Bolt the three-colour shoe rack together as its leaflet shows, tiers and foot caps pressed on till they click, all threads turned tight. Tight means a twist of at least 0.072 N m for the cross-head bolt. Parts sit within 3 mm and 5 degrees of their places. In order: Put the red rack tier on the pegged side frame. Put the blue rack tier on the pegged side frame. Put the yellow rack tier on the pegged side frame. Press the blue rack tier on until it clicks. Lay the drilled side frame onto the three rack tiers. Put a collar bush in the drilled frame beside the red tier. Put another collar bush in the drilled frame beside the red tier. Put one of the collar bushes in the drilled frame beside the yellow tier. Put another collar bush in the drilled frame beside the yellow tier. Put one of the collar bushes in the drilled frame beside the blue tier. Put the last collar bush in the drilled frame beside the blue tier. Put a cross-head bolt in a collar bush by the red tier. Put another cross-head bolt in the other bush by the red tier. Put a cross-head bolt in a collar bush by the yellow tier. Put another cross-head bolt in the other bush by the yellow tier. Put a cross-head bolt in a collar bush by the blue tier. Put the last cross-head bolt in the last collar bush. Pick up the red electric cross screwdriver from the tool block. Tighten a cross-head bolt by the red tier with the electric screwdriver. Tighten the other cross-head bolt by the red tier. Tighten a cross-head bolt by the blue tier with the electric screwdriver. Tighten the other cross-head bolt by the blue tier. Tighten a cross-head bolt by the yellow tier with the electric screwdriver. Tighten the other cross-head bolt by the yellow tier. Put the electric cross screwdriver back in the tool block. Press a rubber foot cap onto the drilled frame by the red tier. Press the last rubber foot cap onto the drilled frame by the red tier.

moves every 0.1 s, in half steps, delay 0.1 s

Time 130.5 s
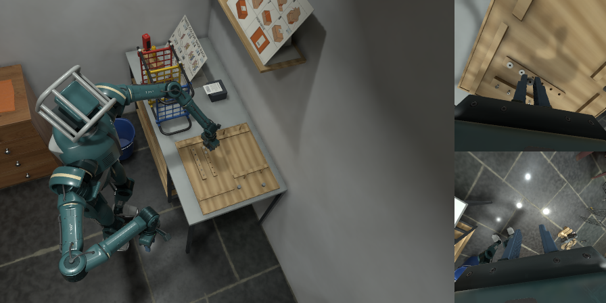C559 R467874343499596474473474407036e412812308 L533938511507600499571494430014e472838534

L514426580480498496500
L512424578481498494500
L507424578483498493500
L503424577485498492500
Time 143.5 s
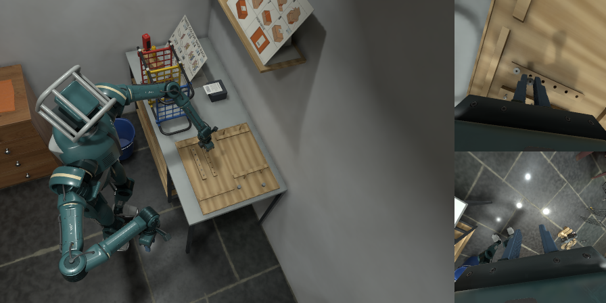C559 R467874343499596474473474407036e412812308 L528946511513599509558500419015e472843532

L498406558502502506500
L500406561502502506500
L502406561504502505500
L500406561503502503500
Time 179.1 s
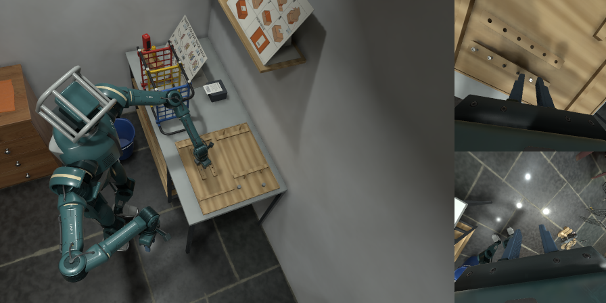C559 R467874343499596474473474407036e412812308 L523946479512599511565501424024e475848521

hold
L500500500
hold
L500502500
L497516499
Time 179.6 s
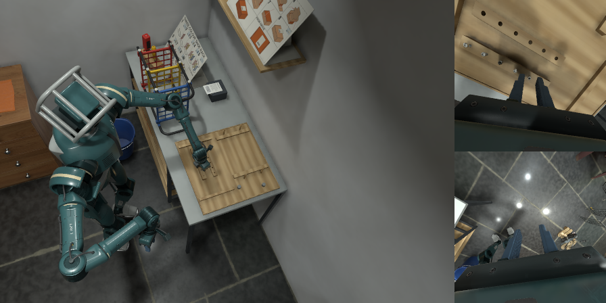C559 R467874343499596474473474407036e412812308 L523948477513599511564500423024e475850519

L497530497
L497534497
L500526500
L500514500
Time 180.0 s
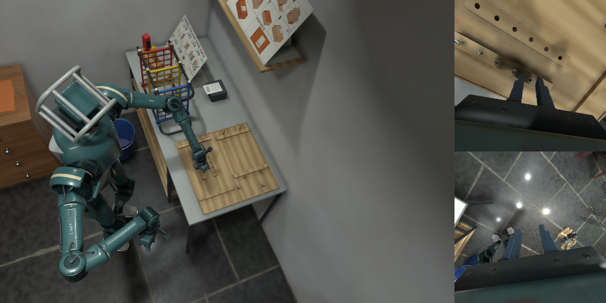C559 R467874343499596474473474407036e412812308 L522954477513599511564500423024e475854517

hold
hold
L500500500500500500476
hold
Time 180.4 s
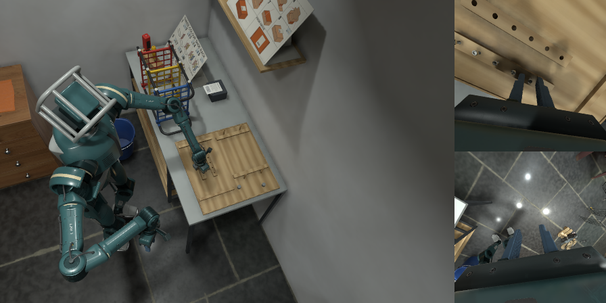C559 R467874343499596474473474407036e412812308 L522955477513599511564500423021e474855516

hold
hold
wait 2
L500496500
L500474500
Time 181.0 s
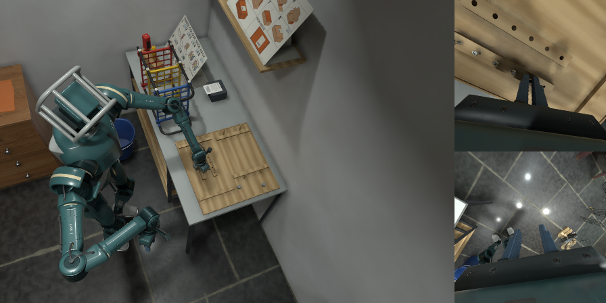C559 R467874343499596474473474407036e412812308 L522955477513599511564500423008e474855516

L501452502
L501438510e506456532
L501434523500498500500e505450539
L505428545498496501500
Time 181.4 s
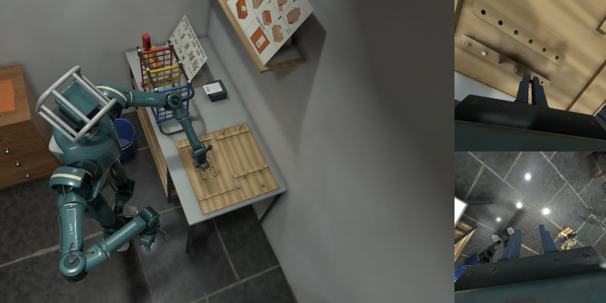C559 R467874343499596474473474407036e412812308 L522944478513599511564500423008e475846523

L506426568494496502500
L507424582494494502500
L506426587494494500500
L506426587494494500500
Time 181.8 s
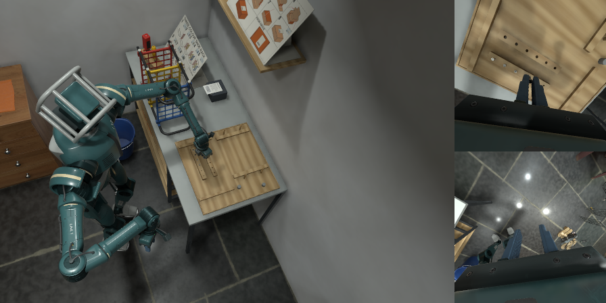C559 R467874343499596474473474407036e412813308 L524931490513599508567498425008e472839535

L506426587493494498500
L504426587495496497500e450462563
L504426587496496495500e448464558
L502428588497496492500e445466555
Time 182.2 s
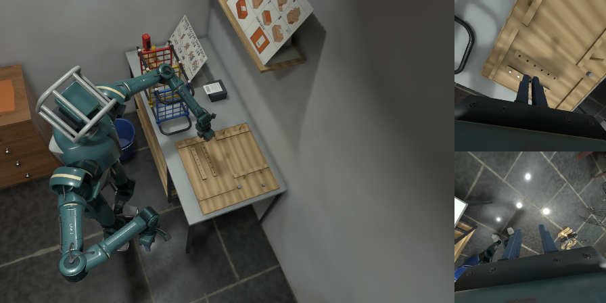C559 R467874343499596474473474407036e412812308 L525915509514599504569493428008e462831550

L500428589497496492500e443474549
L499428589500496494500e445476544
L497428590500496494500
L493432591499496492500
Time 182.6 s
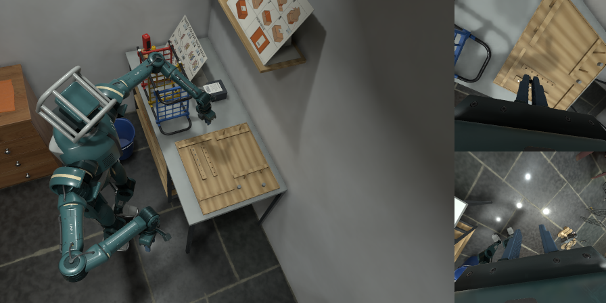C559 R467874343499596474473474407036e411813308 L525897530520598503571488431008e447824562

L487432591499496492500
L478434592501496491500
L474438591501496491500
L466442592499496492500
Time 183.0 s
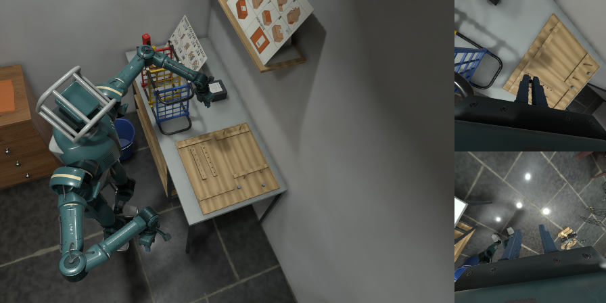C559 R467874343499596474473474407036e412813308 L523885547525597503572483432008e437823567

L459444592499496492500
L450448591499496492500
L443452587500496494500
L435460583501496496500
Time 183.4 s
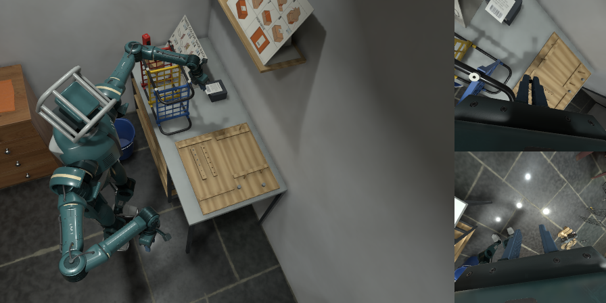C559 R467874343499596474473474407036e412813308 L514873566531595503572478434008e421824572

L430464581501494496500
L423470577501494496500
L415476573e427526497
L409484569500496500500
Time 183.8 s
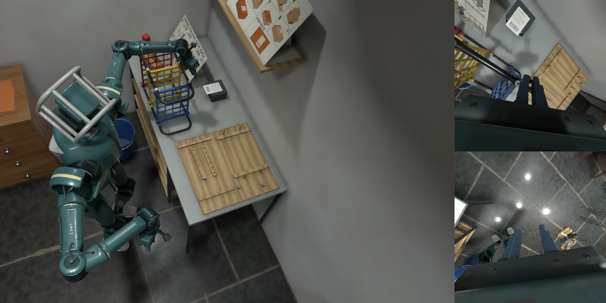C559 R467874343499596474473474407036e412813308 L500865583535594504574475437008e406826574

L406490566501496502500
L404494564503494503500
L401494563504494505500
L400498561503494508500e447512486
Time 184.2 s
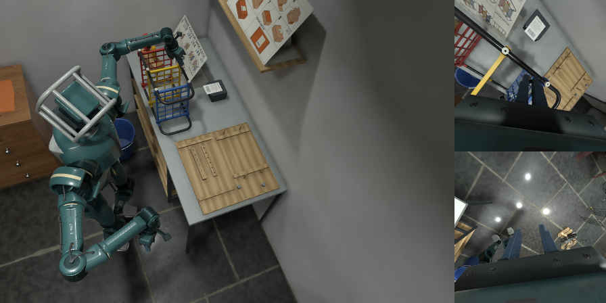C559 R467874343499596474473474407036e412812308 L480862598535594506575476439008e391831572

L398500560503496509500e453510486
L398500560504496511500e457508485
L397498558504494513500e461502486
L395498557505494515500
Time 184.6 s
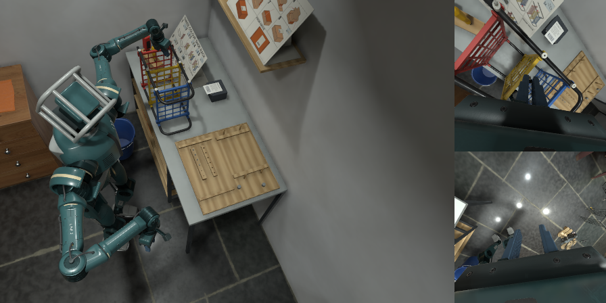C559 R467874343499596474473474407036e412812308 L459861611529595509578482441008e381833569

L392496556505494515500
L391496554503494516500
L394498549503496516500
L406504540503496514500
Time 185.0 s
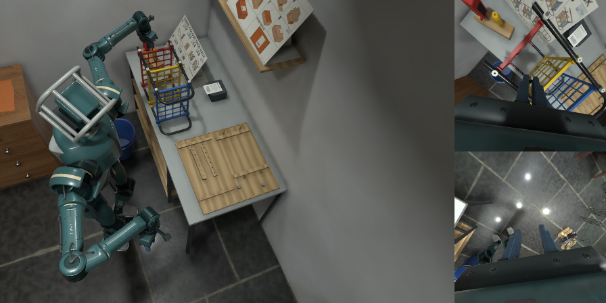C559 R467874343499596474473474407036e412812308 L433860624517598513583493444008e372830566

L424512530502496512500e482500491
L455524517501498508500
L481532506
L496522501
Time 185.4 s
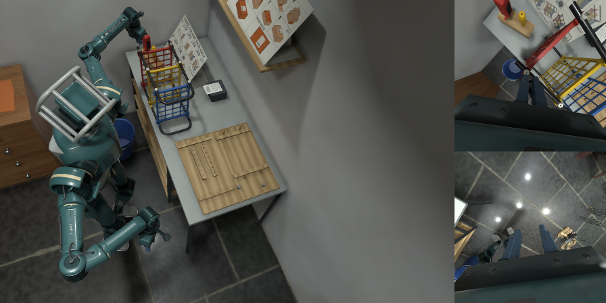C559 R467874343499596474473474407036e412813308 L420864629510599514584500445008e369831564

hold
hold
L500500500
L499504503
L499514503
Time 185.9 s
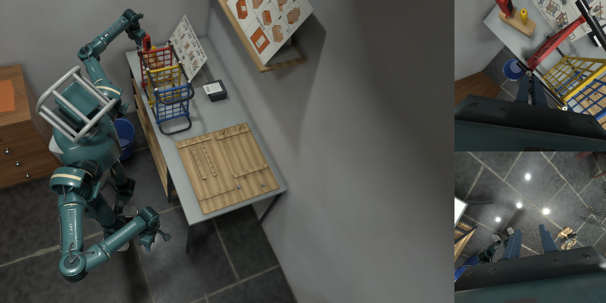C559 R467874343499596474473474407036e412813308 L419866629510599514584500445008e369832564

L498522501
L500520500
L500516500
L500512500
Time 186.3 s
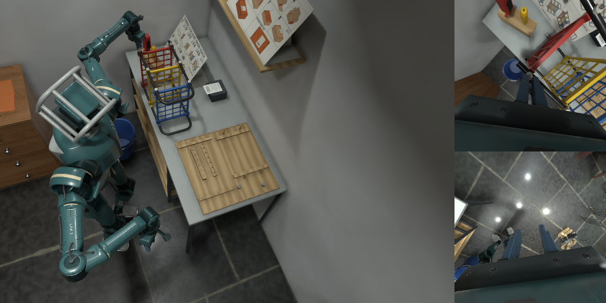C559 R467874343499596474473474407036e412813308 L419870629510599514584500445008e368833563

L500512500
L500510500
hold
hold
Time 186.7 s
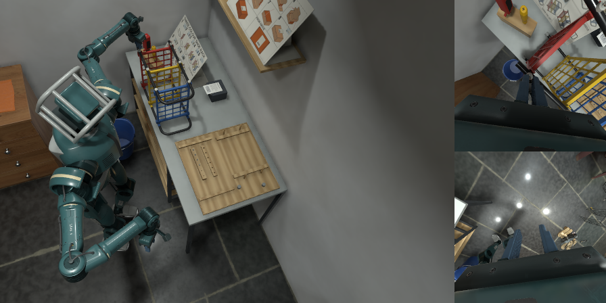C559 R467874343499596474473474407036e412813308 L419871629510598514584500445008e368833563

hold
hold
hold
hold
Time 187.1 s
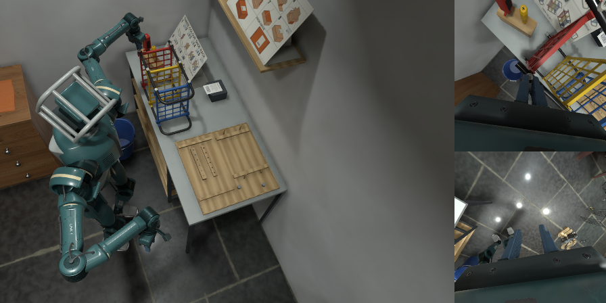C559 R467874343499596474473474407036e412813308 L419872629510598514584500445008e368834563

L500508500
L500516500
L499520498
L500520500
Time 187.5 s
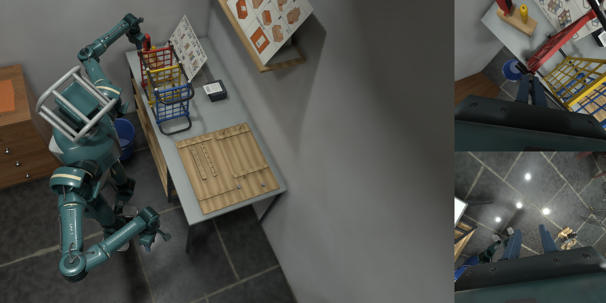C559 R467874343499596474473474407036e412813308 L419874629510599514584500445008e368834563

L500514500
L500510500500500500512
hold
hold
